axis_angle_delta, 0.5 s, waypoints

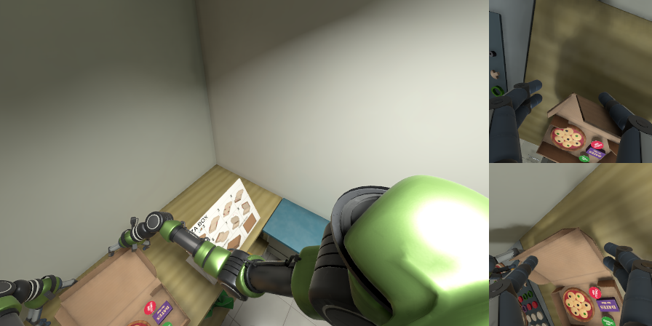R 633 187 1070, 28 42 -86, -1 -90 -44, 100, tips 0 -59 145, 12 58 146, -12 57 147. L 597 449 994, -11 11 -99, 60 -79 -16, 85, tips 0 52 146, 12 -50 147, -12 -51 147. Base. Head -33 41. Camera 109 -42 1831, 63 -41 -66, -54 -84 0

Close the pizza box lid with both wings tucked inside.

right position: -6.3 -1.8 1.5; rotation: 0.49 0.14 0.86 9.8; gripper: 10.0; thumb: 0.0 0.0 0.0; index: 0.0 0.0 0.0; middle: 0.0 0.0 0.0
left position: -10.1 -3.6 6.9; rotation: -0.70 -0.65 -0.29 14.7; gripper: 8.6; thumb: 0.0 0.0 0.0; index: 0.0 0.0 0.0; middle: 0.0 0.0 0.0
base: 0.0 0.0 0.0
